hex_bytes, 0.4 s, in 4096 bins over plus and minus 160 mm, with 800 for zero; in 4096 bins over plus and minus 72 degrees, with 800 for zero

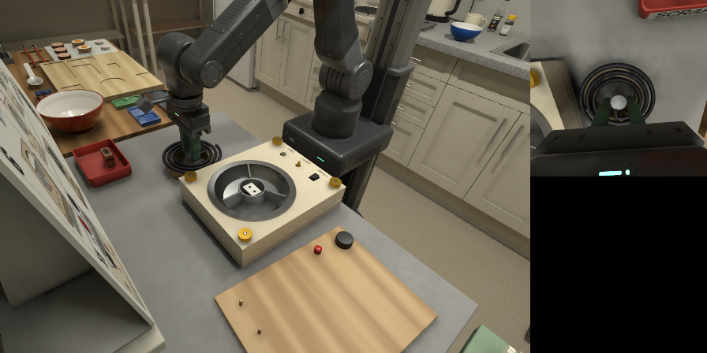R -142 446 600, 0 100 -1, -64 0 76, 29. Base. Camera 1345, 5 65 76, 100 -8 0

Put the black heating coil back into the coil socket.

7FF7F5631800800800FFF800800800
